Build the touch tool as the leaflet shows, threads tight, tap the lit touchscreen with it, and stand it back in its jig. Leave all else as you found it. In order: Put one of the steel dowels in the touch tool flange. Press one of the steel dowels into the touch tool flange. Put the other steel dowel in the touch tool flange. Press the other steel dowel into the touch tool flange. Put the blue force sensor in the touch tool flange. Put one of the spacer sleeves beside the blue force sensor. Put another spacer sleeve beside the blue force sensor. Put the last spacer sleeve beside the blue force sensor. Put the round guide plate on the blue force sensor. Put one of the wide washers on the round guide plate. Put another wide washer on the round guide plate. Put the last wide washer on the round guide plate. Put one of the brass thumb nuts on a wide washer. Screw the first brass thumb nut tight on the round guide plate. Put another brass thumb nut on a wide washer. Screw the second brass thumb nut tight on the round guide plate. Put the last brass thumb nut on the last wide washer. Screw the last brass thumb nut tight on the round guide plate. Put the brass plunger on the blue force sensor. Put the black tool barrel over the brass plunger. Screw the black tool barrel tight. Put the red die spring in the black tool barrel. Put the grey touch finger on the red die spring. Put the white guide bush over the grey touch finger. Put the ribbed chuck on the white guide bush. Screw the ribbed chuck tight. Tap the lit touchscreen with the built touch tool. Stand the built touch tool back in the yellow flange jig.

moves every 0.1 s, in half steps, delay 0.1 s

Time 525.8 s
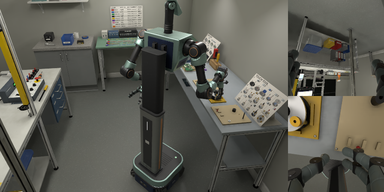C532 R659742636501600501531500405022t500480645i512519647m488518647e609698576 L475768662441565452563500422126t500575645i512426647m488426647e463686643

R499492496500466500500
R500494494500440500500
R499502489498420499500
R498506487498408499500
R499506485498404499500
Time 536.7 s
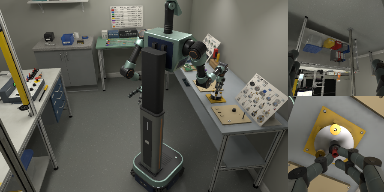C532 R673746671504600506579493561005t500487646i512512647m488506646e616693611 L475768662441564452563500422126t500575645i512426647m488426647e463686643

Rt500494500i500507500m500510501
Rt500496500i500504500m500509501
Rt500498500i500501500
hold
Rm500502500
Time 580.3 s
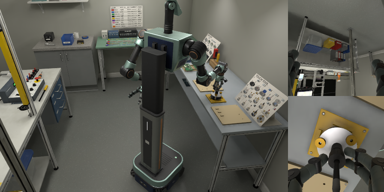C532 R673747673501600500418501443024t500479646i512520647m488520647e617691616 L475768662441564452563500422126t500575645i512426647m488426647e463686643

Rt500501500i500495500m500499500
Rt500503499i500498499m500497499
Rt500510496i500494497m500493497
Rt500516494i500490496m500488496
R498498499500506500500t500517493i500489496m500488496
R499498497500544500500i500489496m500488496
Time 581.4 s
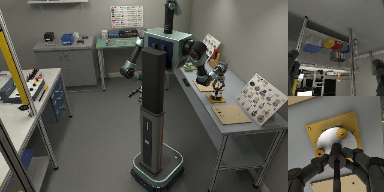C532 R673747673501600500405501532019t500481645i512518646m488518646e617691615 L475768662441564452563500422126t500575645i512426647m488426647e463686643

R497498497502618501500
R497498497500620500500
R497498497500620500500
R496498499502622501500
R496498499502620501500
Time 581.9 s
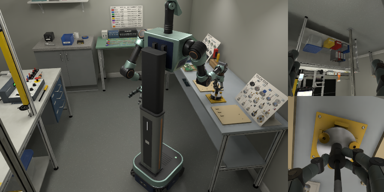C532 R672747672501600500481500598019t500482645i512518646m488518646e617691615 L475768662441564452563500422126t500575645i512426647m488426647e463686643

R498498499502620501500
R498498499502620501500
R498498499502622501500
R498498499502618501500
R498498499502618501500
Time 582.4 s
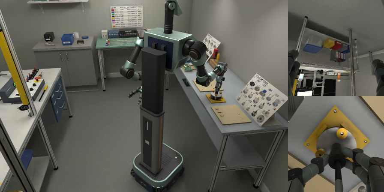C532 R672747673501600501576499565019t500482645i512518646m488518646e617691615 L475768662441564452563500422126t500575645i512426647m488426647e463686643

R498498499500622500500
R498498499500620500500
R500498500502622501500
R500498500503622499500
R500498500502618501500
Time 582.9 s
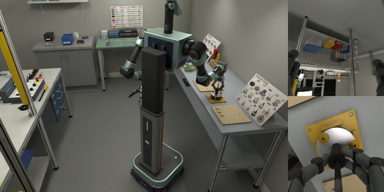C532 R672748673501600500593499463019t500482645i512518646m488518646e617691615 L475768662441564452563500422126t500575645i512426647m488426647e463686643

R500498500502620501500
R501498498502620501500
R501498498500620500500
R501498498500618500500t500514495i500490497
R501498498502620501500t500506498i500495499m500495499
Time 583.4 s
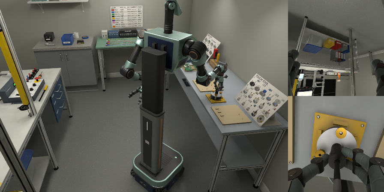C532 R672748673501600500514500401019t500482645i512518646m488518646e617691616 L475768662441564452563500422126t500575645i512426647m488426647e463686643

R501498498502622501500t500499500i500501500m500501500
R499498497502592501500t500498500i500502500m500502500
R499498497500544500500t500497500i500503500m500503500
Rt500497500i500503500m500503500
hold
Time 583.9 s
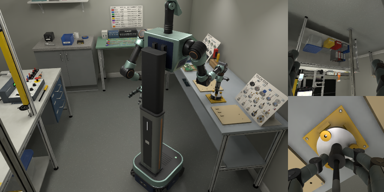C532 R673748673501600500453501412027t500477645i512521646m488522647e617691616 L475768662441564452563500422126t500575645i512426647m488426647e463686643

Ri500502500m500502500
R498498499501470498500t500499500
R498498499500424500500i500501500
R496498499498392499500t500499500i500501500
R499498497498382499500
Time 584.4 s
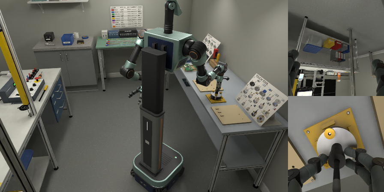C532 R672748673501600500507500400030t500476645i512523646m488523647e617691616 L475768662441564452563500422126t500575645i512426647m488426647e463686643

R496498499498380499500
R497498497500380500500
R497498497500380500500
R499498496498382499500
R499498497498380499500
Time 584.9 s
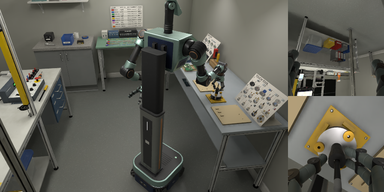C532 R672747673501600500591499458030t500476645i512523647m488523647e617691615 L475768662441564452563500422126t500575645i512426647m488426647e463686643

R499498497500380500500
R499498497500382500500
R499498496498378499500
R499498497498378499500
R499498497500380500500
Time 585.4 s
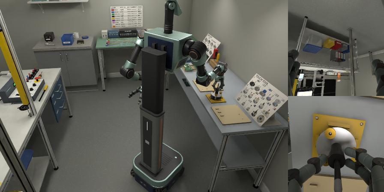C532 R672748673501600500587499550030t500476645i512523647m488523647e617691615 L475768662441564452563500422126t500575645i512426647m488426647e463686643

R499498497500382500500
R499498496499380497500
R501498498499380497500
R501498498498380499500
R500498500498380499500
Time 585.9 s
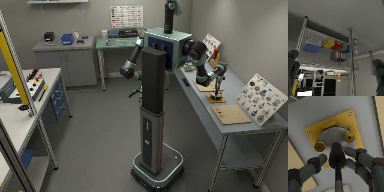C532 R672748672501600500499500600030t500476645i512523647m488523647e617691615 L475768662441564452563500422126t500575645i512426647m488426647e463686643

R500498500498382499500
R500498500498380499500
R501498498498382499500
R501498498498380499500
R500498500498380499500
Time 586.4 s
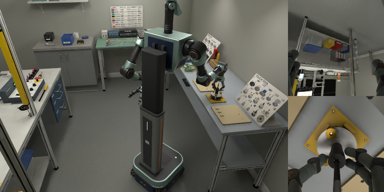C532 R673748673501600500412501548030t500476645i512523647m488523647e617691615 L475768662441564452563500422126t500575645i512426647m488426647e463686643

R498498499500380500500
R498498499500380500500
R498498499498380499500
R497498501498398499500t500505500i500495500m500495500
R498498499500444500500
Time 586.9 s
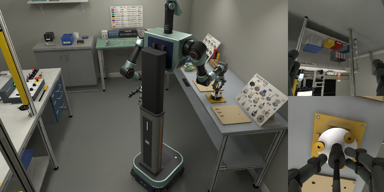C532 R673747673501600500414501450029t500476645i512522647m488522647e617691615 L475768662441564452563500422126t500575645i512426647m488426647e463686643

R499498497500480500500t500505500i500495500m500495500
R499498497i500495500m500494500
Rt500500499i500495500m500499500
Rt500506498i500497499m500496498
Rt500512496i500493497m500492497
Rt500516494i500491496m500489496
R501498498501518498500
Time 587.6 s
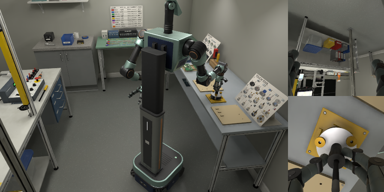C532 R673748673501600500418501442020t500481645i512517646m488518647e617691615 L475768662441564452563500422126t500575645i512426647m488426647e463686643

R499498497501562498500i500490496m500489496
R499498497502600501500t500514495m500488496
R499498497502616501500
R499498496502618501500t500516494i500489496m500487496
R499498497502622501500
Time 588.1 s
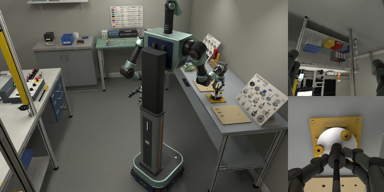C532 R673748673501600500400501508019t500481645i512517646m488518646e617691615 L475768662441564452563500422126t500575645i512426647m488426647e463686643

R499498497502620501500
R497498497502620501500m500487495
R497498497502620501500
R497498497502622501500
R497498497502620501500
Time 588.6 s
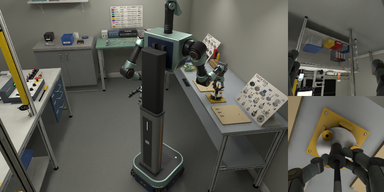C532 R673748672501600501469500595019t500481645i512517646m488518647e617691615 L475768662441564452563500422126t500575645i512426647m488426647e463686643

R496498499502620501500
R498498499502620501500
R498498499502620501500
R498498499502620501500
R498498499502620501500
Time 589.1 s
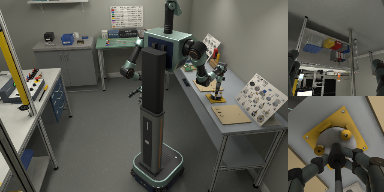C532 R672748672501600501560499580019t500481645i512517646m488518647e616692615 L475768662441564452563500422126t500575645i512426647m488426647e463686643

R498498499502620501500
R498498499502620501500
R498498499502620501500
R498498499502620501500
R500498500502620501500
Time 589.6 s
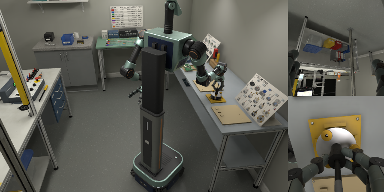C532 R672748673501600500599499486019t500481645i512517646m488518647e616691615 L475768662441564452563500422126t500575645i512426647m488426647e463686643

R500498500502620501500
R500498500502618501500
R500498500502620501500
R501498498500620500500
R501498498500620500500t500511496i500492497m500491497
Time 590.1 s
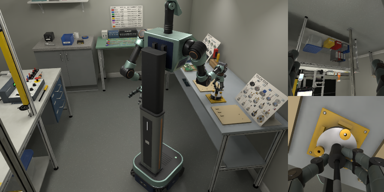C532 R672748673501600501536500407019t500481645i512517646m488518647e617691615 L475768662441564452563500422126t500575645i512426647m488426647e463686643

R501498498502620501500t500503499i500498499m500497499
R501498498502610501500t500499500i500501500m500501500
R499498497500572500500t500498500i500502500m500502500
R499498497500530500500t500497500i500503500m500503500
Rt500497500i500503500m500503500
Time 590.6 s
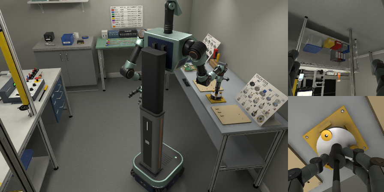C532 R673748673501600500454501411024t500479645i512519646m488520647e617691616 L475768662441564452563500422126t500575645i512426647m488426647e463686643

Ri500503500
R498498499500492500500m500502500
R498498499500452500500
R498498499498410499500t500499500i500501500m500501500
R498498499499386497500
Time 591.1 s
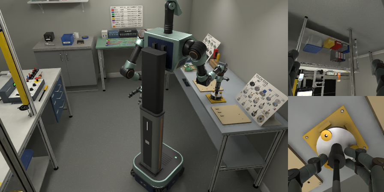C532 R673748673501600500473501404029t500476645i512523646m488523647e617691616 L475768662441564452563500422126t500575645i512426647m488426647e463686643

R496498499501380498500
R497498497500380500500
R497498497498380499500
R499498497498382499500
R497498497498380499500
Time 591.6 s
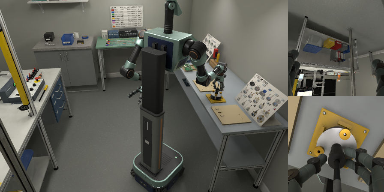C532 R672748673501600501571499429031t500475645i512523646m488523647e617691615 L475768662441564452563500422126t500575645i512426647m488426647e463686643

R499498497498380499500
R497498497498380499500
R499498497500380500500
R499500496500382500500
R501498496498382499500
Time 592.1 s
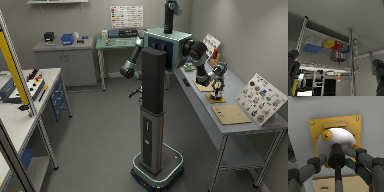C532 R672748673501600501596499528031t500475645i512523646m488523647e617691615 L475768662441564452563500422126t500575645i512426647m488426647e463686643

R499498496498380499500
R499498497498380499500
R499498497498380499500
R501498498500382500500
R501498498500382500500
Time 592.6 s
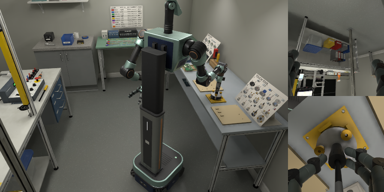C532 R672748672501600500522500598031t500475645i512523646m488523647e617691615 L475768662441564452563500422126t500575645i512426647m488426647e463686643

R501498498498382499500
R500498500498378499500
R500498500498380499500
R500498500500380500500
R500498500500380500500
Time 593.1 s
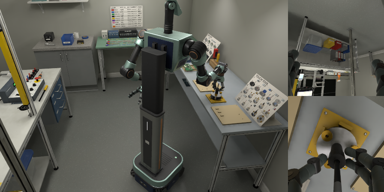C532 R673748673501600500419500558031t500475645i512523646m488523647e617691615 L475768662441564452563500422126t500575645i512426647m488426647e463686643

R500498500499382497500
R498498499499382497500
R498498499498380499500
R498498499498382499500t500502500i500499500m500498500
R498498499500414500500t500505500i500495500m500494500
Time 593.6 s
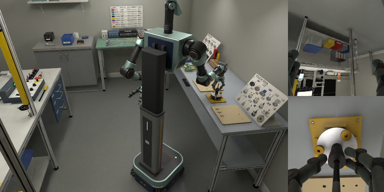C532 R673748673501600500405501467031t500475645i512523646m488523647e617691615 L475768662441564452563500422126t500575645i512426647m488426647e463686643

R498498499500460500500
Rt500505500i500495500m500494500
Rt500501500i500495500m500499500
Rt500502499i500499500m500498499
Rt500508497i500495498m500493497
Rt500513495i500492497m500489496
Rm500490497
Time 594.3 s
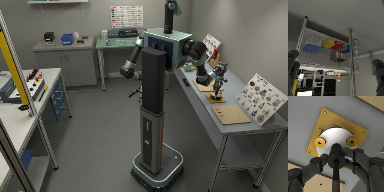C532 R673748673501600500418501443020t500480645i512518646m488518647e617691616 L475768662441564452563500422126t500575645i512426647m488426647e463686643

R499498497502534501500
R499496497502580501500i500492497m500490497
R499498496502610501500
R499498497500616500500t500512496
R499498497500618500500t500514495i500490497m500488496
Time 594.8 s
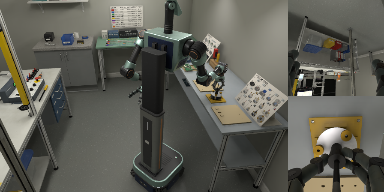C532 R673748673501600500400501506020t500481645i512518646m488518647e617691615 L475768662441564452563500422126t500575645i512426647m488426647e463686643

R499498497502620501500t500516494i500489496m500487495
R499498496502620501500
R497498497502620501500
R497498497500622500500t500515494
R497498497502620501500
